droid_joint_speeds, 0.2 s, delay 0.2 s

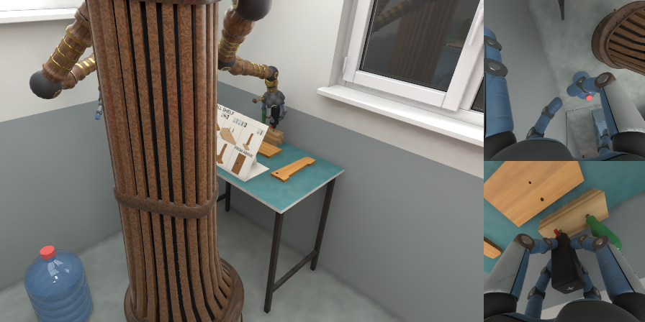R joints -37 53 91 61 -57 -58 -14, 811 -253 165, 22 -13 -97, 94 -25 25, 43, tips 0 -32 179, 31 0 179, 0 31 180, -31 0 179. L joints -61 -43 71 117 40 -97 93, 391 524 253, 0 0 -100, 0 -100 0, 20, tips 0 20 163, 143 0 160, 0 -20 163, -146 0 157. Torso joints 656. Base. Camera -1087 -498 964, 84 19 -50, 25 -97 5

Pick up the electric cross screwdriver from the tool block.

[0.00, 0.00, 0.00, 0.00, 0.00, 0.00, 0.00, 0.88, 0.000, 0.107, -0.073, -0.138, 0.001, -0.116, 0.001, -0.142, -0.117, 0.139, 0.000, -0.117, 0.00, 0.00, 0.00, 0.00, 0.00, 0.00, 0.00, 0.90, 0.000, 0.000, 0.000, 0.000, 0.000, 0.000, 0.000, 0.000, 0.000, 0.000, 0.000, 0.000, 0.000, 0.000, 0.000, 0.00]
